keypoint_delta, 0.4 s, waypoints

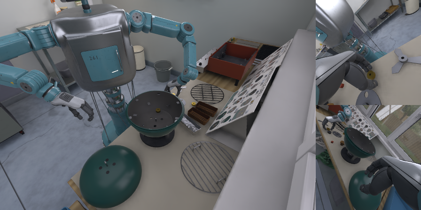R -339 489 461, 10 99 -2, 98 -10 -20, 33, tips 15 23 124, 23 71 125, 7 71 125. L 69 686 830, 1 100 0, 92 0 -40, 38, tips 15 -20 125, 24 -73 126, 6 -73 125. Base. Camera 1492, -4 68 73, 100 5 0

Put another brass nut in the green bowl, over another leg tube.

R500500500504500499496501501t500500500i500500500m500500500 L500500500485499506515499493t500491500i500510500m500508500 B500500500
